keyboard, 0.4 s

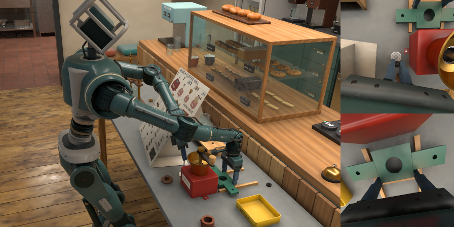R 300 955 1410, -1 100 -1, -37 0 93, 84. L 91 880 1454, 20 98 3, 11 0 -99, 13. Base. Camera 982, 1 42 91, 100 -3 0

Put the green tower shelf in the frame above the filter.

R> r11 x12 L> a2 r15 x5
